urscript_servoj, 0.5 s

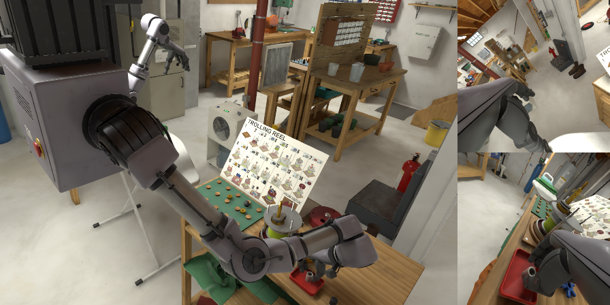R joints 22 39 64 73 -94 -94, 449 -481 27, 0 1 -100, 17 99 1, 26, tips 15 27 124, 22 67 125, 5 67 125, -11 40 66, -27 38 59. L joints 53 27 97 28 -112 3, 593 425 416, 0 0 -100, -100 0 0, 96, tips 15 12 123, 26 -105 124, 5 -106 125, -16 -106 122, -40 -102 103. Torso joints 804. Base. Camera -194 -717 805, 62 60 -51, 73 -68 7
servoj([0.3761, 0.6774, 1.1192, 1.2738, -1.6467, -1.6453]) # right
rq_move(187) # right
set_thumb([0.015, 0.027, 0.124]) # right
set_index([0.022, 0.067, 0.125]) # right
set_middle([0.005, 0.067, 0.125]) # right
set_ring([-0.011, 0.040, 0.066]) # right
set_little([-0.027, 0.038, 0.059]) # right
servoj([0.9236, 0.4733, 1.6887, 0.4917, -1.9531, 0.0574]) # left
rq_move(0) # left
set_thumb([0.015, 0.012, 0.123]) # left
set_index([0.026, -0.105, 0.124]) # left
set_middle([0.005, -0.106, 0.125]) # left
set_ring([-0.016, -0.106, 0.122]) # left
set_little([-0.040, -0.102, 0.103]) # left
set_torso([0.804])
set_base([0.000, 0.000, 0.0000])

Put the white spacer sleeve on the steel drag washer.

servoj([0.3778, 0.6716, 1.1071, 1.2642, -1.6407, -1.6552]) # right
rq_move(206) # right
set_thumb([0.015, 0.032, 0.124]) # right
set_index([0.021, 0.062, 0.125]) # right
set_middle([0.005, 0.062, 0.125]) # right
set_ring([-0.012, 0.040, 0.066]) # right
